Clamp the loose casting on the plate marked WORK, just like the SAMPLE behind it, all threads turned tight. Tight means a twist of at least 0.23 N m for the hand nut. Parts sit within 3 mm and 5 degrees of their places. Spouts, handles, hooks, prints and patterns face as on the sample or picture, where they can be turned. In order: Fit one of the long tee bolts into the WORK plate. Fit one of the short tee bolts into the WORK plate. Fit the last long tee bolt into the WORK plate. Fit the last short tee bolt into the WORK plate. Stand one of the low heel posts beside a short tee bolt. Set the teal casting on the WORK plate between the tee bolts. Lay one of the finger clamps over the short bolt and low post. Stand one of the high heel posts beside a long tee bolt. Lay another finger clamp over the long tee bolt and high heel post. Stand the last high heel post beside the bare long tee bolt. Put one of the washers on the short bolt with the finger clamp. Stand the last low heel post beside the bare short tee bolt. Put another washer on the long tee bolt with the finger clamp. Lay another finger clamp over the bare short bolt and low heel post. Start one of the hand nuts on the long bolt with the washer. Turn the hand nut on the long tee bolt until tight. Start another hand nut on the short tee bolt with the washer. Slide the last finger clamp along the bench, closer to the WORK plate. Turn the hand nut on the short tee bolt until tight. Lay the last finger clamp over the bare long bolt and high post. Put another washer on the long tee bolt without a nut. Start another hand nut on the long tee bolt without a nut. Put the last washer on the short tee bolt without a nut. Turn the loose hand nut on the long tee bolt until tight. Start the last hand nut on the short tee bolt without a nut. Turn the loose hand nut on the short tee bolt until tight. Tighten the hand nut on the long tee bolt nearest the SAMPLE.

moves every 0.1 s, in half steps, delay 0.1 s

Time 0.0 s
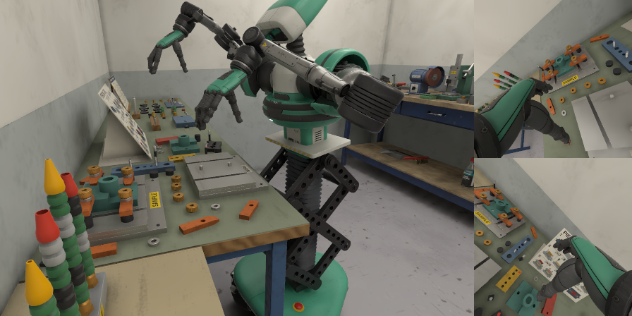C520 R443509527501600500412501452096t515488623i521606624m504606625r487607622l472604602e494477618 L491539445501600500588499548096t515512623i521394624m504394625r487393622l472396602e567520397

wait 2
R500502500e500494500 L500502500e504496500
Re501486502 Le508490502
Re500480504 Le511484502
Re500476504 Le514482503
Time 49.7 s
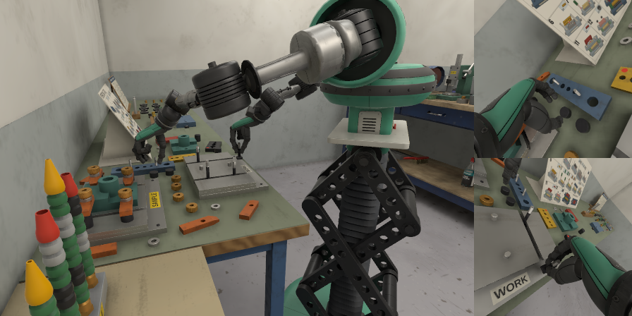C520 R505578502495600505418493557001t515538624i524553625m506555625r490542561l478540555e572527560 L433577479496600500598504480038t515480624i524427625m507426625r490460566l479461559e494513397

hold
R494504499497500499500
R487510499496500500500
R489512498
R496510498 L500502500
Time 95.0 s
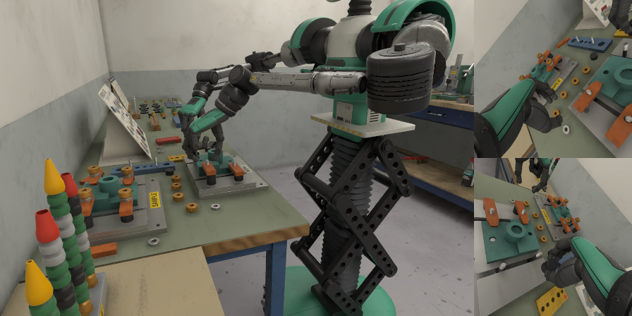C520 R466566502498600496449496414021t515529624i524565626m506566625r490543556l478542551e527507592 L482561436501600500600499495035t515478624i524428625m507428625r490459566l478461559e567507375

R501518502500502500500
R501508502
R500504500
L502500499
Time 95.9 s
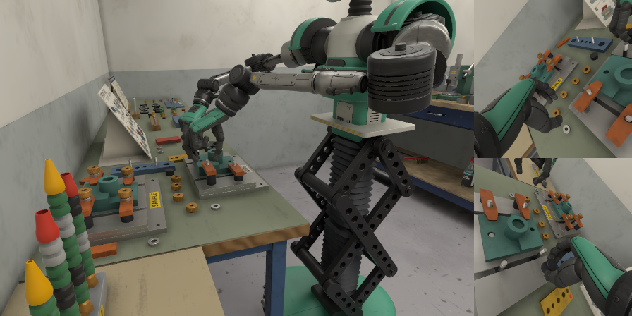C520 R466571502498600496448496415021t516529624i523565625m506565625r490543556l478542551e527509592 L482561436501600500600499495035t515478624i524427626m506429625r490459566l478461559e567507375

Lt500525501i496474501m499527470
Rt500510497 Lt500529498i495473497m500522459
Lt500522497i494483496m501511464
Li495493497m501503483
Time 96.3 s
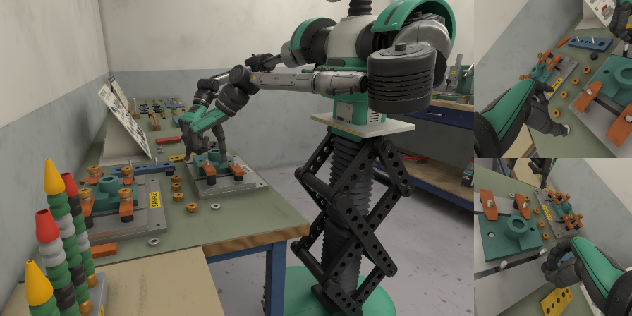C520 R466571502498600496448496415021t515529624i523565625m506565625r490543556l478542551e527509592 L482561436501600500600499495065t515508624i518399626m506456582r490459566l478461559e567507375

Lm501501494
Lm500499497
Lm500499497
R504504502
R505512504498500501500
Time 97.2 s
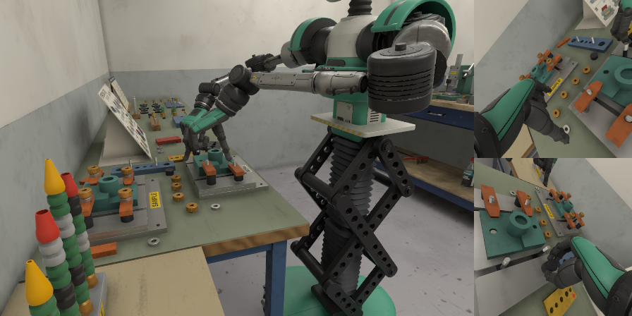C520 R467576502498600495448495415021t515529624i523565625m506565625r490543556l478542551e527510592 L482561436501600500600499495070t515513623i515398625m506456574r490459566l478461559e567507375

R500510500
R500506500t500508499i499495499m501497499
Rt500503499i500498499m500499499
R502502499t500499500i500501500m500501500
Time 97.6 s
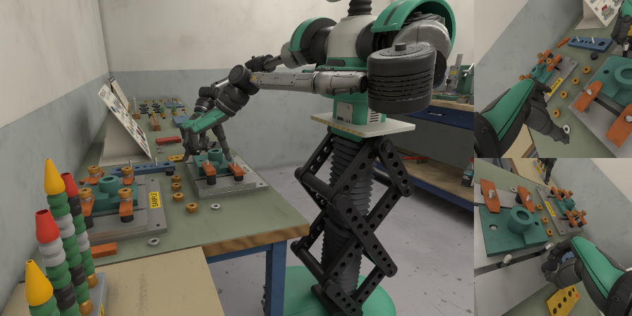C520 R466578502498600495448495415022t515528624i523565625m506565625r490543556l478542551e527511591 L482561436501600500600499495070t515513623i515398625m506456574r490459566l478461559e567507375

hold
Rt500499500i500502500m500502500
Rt500498500i500503500m500503500
Rt500495500i500505500m500505500r500500501l500500501
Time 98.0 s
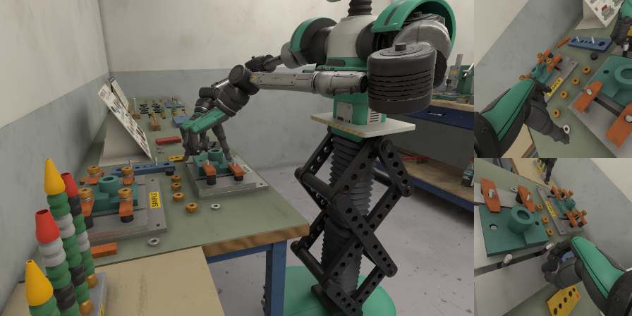C520 R466578502498600495448495415025t515527624i523566625m506567625r490543556l478542551e527511591 L482561436501600500600499495070t515513623i515398625m506456574r490459566l478461559e567507375

Rr500498504l500498504
Ri500503500r500499503l500499503
Rr500498506l501498505
R500492500l500500503 L502502496500504500500t500490501i500505500
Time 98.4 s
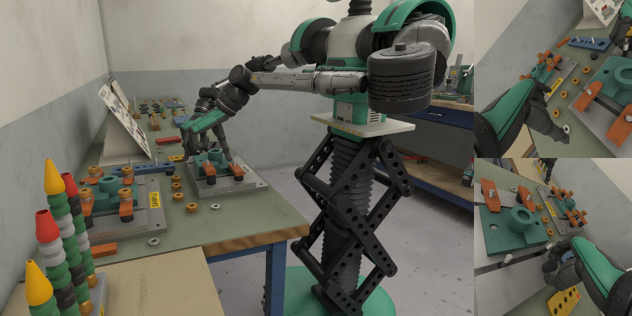C520 R467578502498600495448495415034t514522624i523572625m506572625r490541559l478541554e527511591 L482561436501600500600499495070t515513623i515398625m506456574r490459566l478461559e567507375

R500482500r500500504l500500503 L507510486500512500500t500484501i500511500
R500466500r500500502l500500502 L513518472500520500500t500485499e527492480
R500452500r500500502 L517524463500528500500t500489493i500505498
R491442494t501498500i500501500m500502500r500500502 L517530460500532500500t501488486i500507490
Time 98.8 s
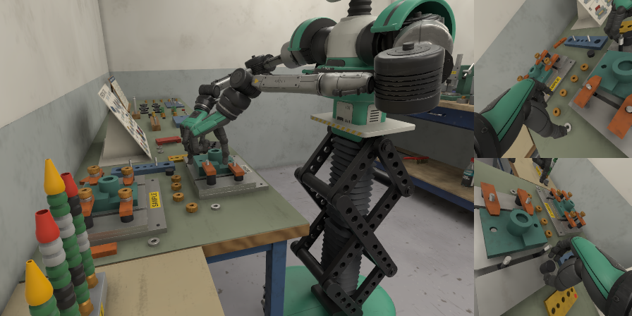C520 R466573502498600495448495415035t514522624i523572625m506572625r490540564l478540558e528509592 L484563432501600500599499484048t515496623i515410626m506456574r490459566l478461559e572506371

R478436481l501500501 L518538462502532499500t501490485i501512483
R457444466r500500501 L514544470502532499500t501490489i501510484
R441468453e451508446 L509548480500532500500t500495495i501509491
R437488450l500499501 L504546488500528500500i500503498
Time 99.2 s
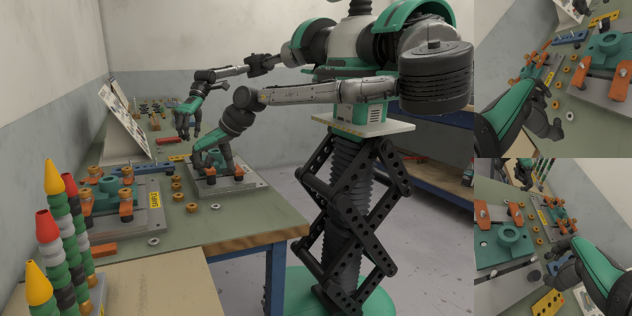C520 R460561497498600495448495415038t515520624i524573625m506574625r490540566l479540559e521509586 L487572425501600500592499461028t516483607i516423608m506456574r490459566l478461559e578507369

R451496460 L501538494500522500500t500498500
R468498473 L500526500500514500500t500496499i500502499m500500499
R481498486 L501516502500508500500t500499500i500502500m500500499
R490498495 L501508502t500499499i500503499
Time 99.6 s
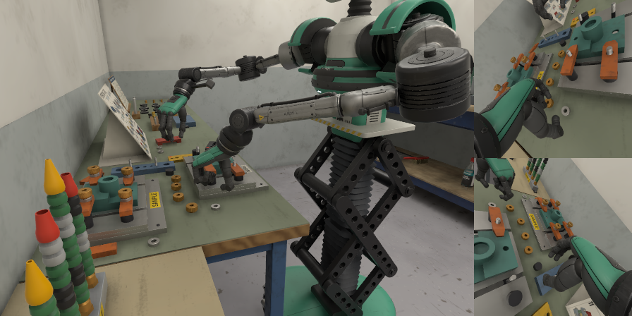C520 R450561489498600495448495415038t515520624i524573625m506574625r490540566l478539560e515511577 L487580424501600500585499448023t516479606i516427607m506456574r490459566l478461559e577509369

R495498496 L501504502t501496499i501506499m500500498r500500498l501500498
L500502500t500501500i500501500m500500501r500500501l501500500
Lt500500501i499498501
Li499497501
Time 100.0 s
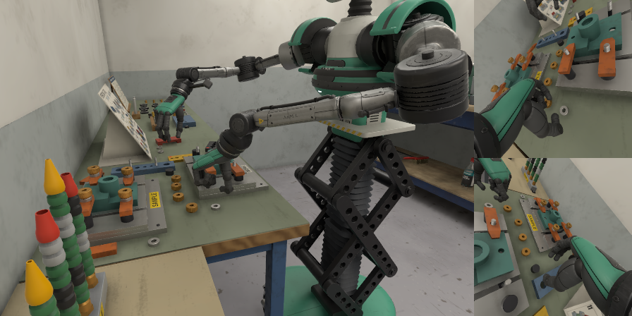C520 R449561488498600495448495415038t515520624i524573625m506574625r490540566l478539560e515511577 L487581424501600500585499447020t516478606i517430607m506456574r490460565l479461559e577510369

hold
hold
L501524502501500502500
R500500500 L501546502501498502500
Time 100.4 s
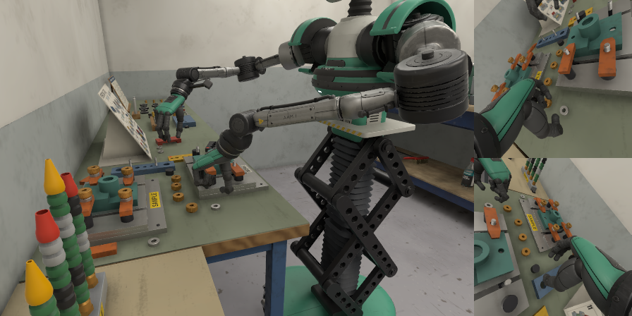C520 R449561488498600495448495415038t515520624i524573625m506574625r490540566l478539560e515511577 L487582424500600500585500447021t516478607i517428608m506456575r490459566l479461559e577510370

L500550500
L500542500e491508508
L500534500e494506506
L500522500
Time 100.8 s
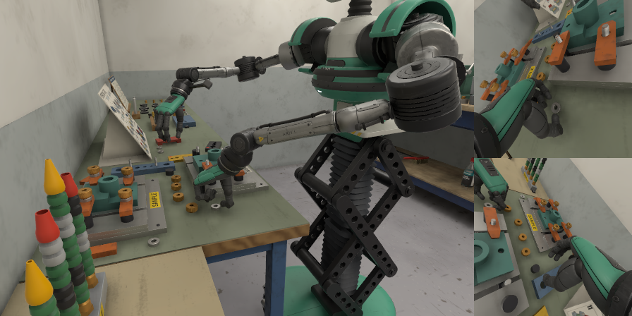C520 R449561488498600495447495415038t515520624i524573625m506574625r490540566l478539560e515511577 L487592424500600501585500448021t516478607i517428608m506456575r490459566l479461559e576513372

L502516499
L500510500
L500506500
L502506499t500501500
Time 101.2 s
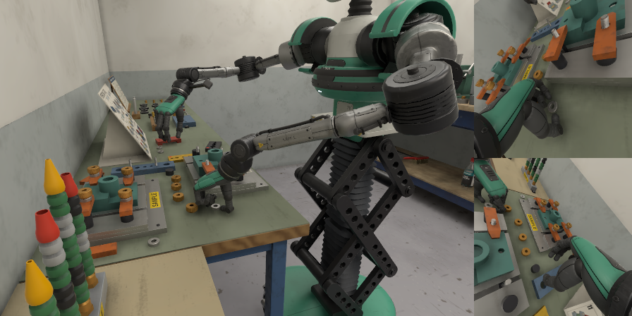C520 R449561488498600495448495415038t515520624i524573625m506574625r490540566l478539560e515511577 L487594424500600501585500448021t516478606i517428607m506456575r490459566l479461559e575514372

Lt501497500i500502501
Lt501495500i500504501
L502506499
Li501505500
Li500505500
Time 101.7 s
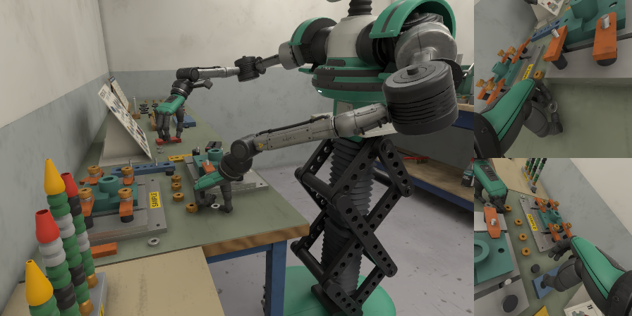C520 R449561488498600495448495415038t515520624i524573625m506574625r490540566l478539560e515511577 L487594424500600501585501448015t517474606i517432607m506456575r490459566l479461559e575515372

Lt500498500
Li500504501
Lt500501500i500501500
Lt500499499i500502499m500500498r500500498l500500499
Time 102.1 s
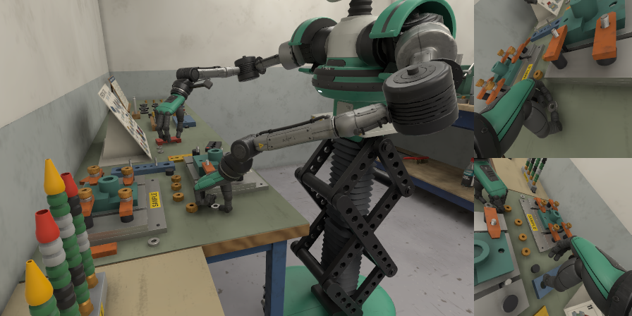C520 R449561488498600495448495415038t515520624i524573625m506574625r490540566l478539560e515511577 L487594424500600501585500448012t517473606i518435607m506456574r490459566l479461559e575515372

Lt501496498i501504498m500500497r500500497l500500497
Lt501495499m500500497
Lt501495499i501505499m500500497r500500497l501500497
Li501506499m500500497r500500497
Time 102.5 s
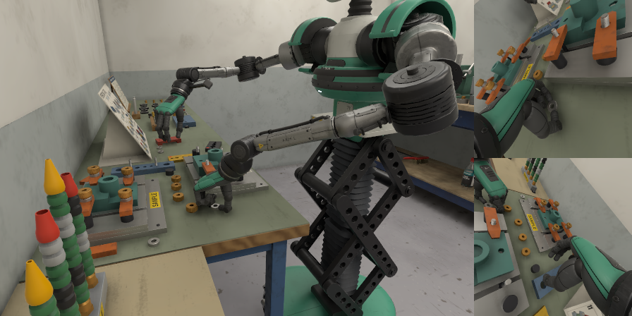C520 R449561488498600495448495415038t515520624i524573625m506574625r490540566l478539560e515511577 L487594424500600501585500448010t518471605i518436606m506456571r490460563l479461557e575515372

Lt500496499m500500497l500499498
Lm500500497r499500497l500500498
R497502499 L500502500
R492514491500504500500 L500488500500500500500m500500497r500499497l500499498
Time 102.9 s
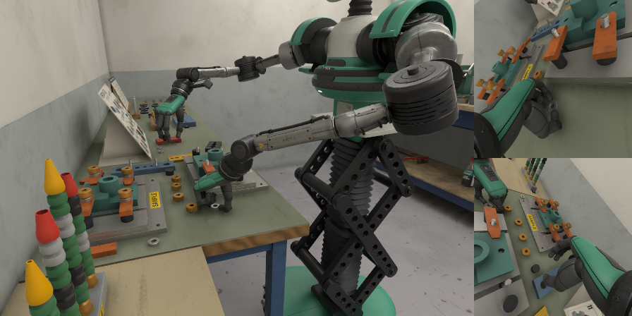C520 R449561488498600495448495415038t515520624i524573625m506574625r490540566l478539560e515511576 L487594424500600501585500448010t518471606i518436607m506456568r490460560l479460554e575515372

R484528482502510499500 L500472500
R481548479502516499500 L500450500m500500497r500499498l500499498
R483560480500518500500 L503436501
R490558488501516502500 L501418502t500496498m500499498r499499498l500499499
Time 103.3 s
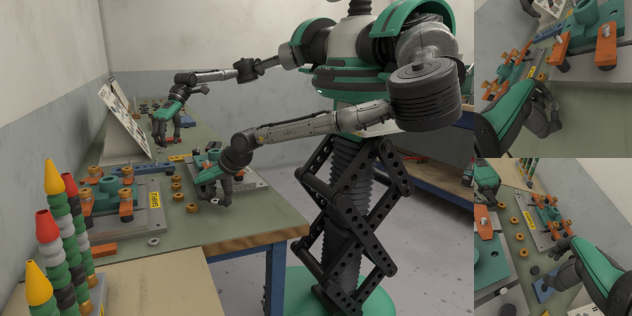C520 R446569485498600496440496420038t515520624i524573625m506574625r490540566l478539560e513515571 L487587424500600501585501448010t518471606i518436608m506456564r490459557l479459552e577511370

R497544495501512502500 L504406507
R500526500498508501500 L509406525e501462490
R501516502 L515416542
R499508503 L522440564
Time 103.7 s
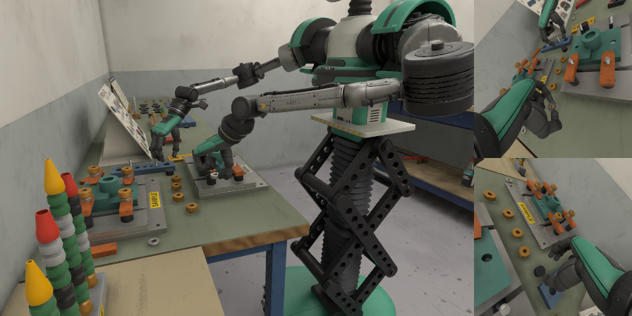C520 R445577484498600496434495425038t515520624i524573625m506574625r490540566l478539560e513518569 L488567427499600501585501448010t518471606i518436608m506455563r490458556l478458551e578504368

L527464582
R500500500 L529482593
L531496596
L533506595
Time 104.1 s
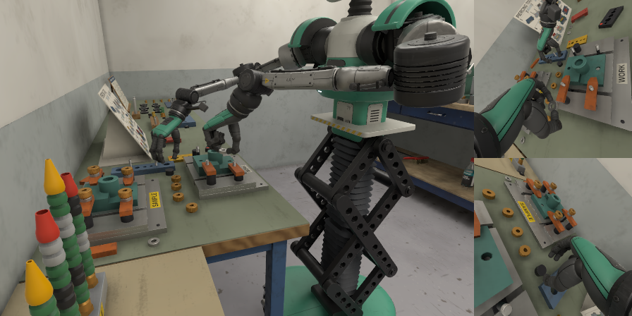C520 R445578484497600496434495425038t515520624i524573625m506574625r490540566l478539560e514518569 L494560445500600500585500448010t518471606i518436608m506455563r490458556l478458551e572505371

L531514589
L522526564e468516528
L511534536
L504526514
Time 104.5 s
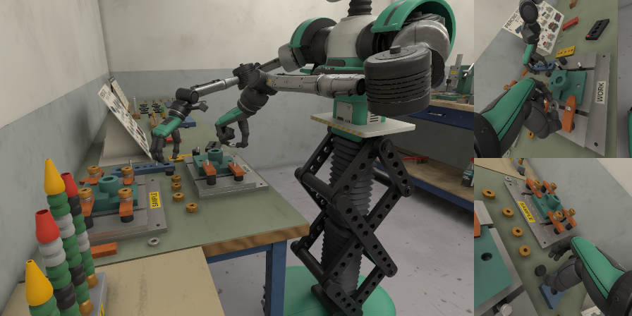C520 R445578484497600496434495425038t515520624i524573625m506574625r490540566l478539560e514518569 L500565462500600500585500448010t518471606i518436608m506455563r490458556l478458551e565509376

L504520502
L502510499
L500504500
hold
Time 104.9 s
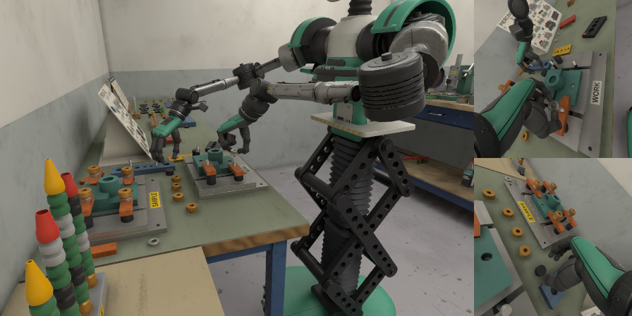C520 R445578484497600496434495425038t515520624i524573625m506574625r490540566l478539560e514518569 L501568463500600501585500448010t518471606i518436608m506455563r490458556l478458551e565510377

hold
hold
L498508497
R500502500 L495518496499500498500
R502512499 L498524497
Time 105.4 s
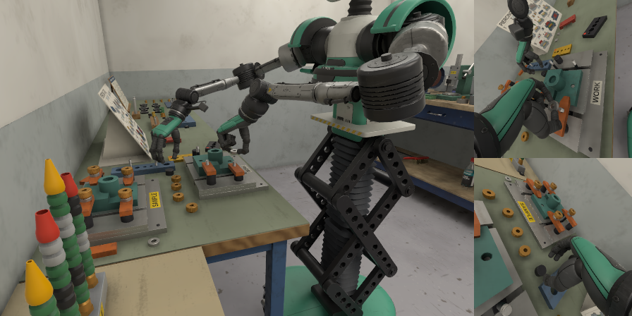C520 R445578484497600496434495425038t515520624i524573625m506574625r490540566l478539560e514518569 L500569462500600501585500448010t518471606i518436608m506455563r490458556l478458551e566511377

R502522499 L500524500
R502532499 L500520500
R500536500501500502500 L500514500
R500532500 L500512500
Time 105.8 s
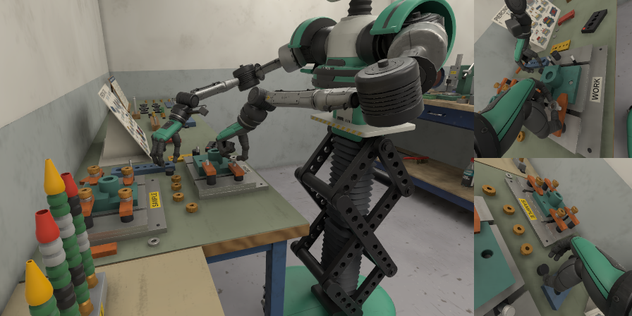C520 R445584484497600496434495425038t515520624i524573625m506574625r490540566l478539560e514520568 L500574462501600500585499448010t518471606i518436608m506455563r490458556l478458551e565513378

R500524500t500502500i500497500m500498500 L500512500
R501518502t500504500i500495500m500495500 L502512499
R500510500t500504500i500495500 L502512499
R500504500t500504500m500496500 L500508500
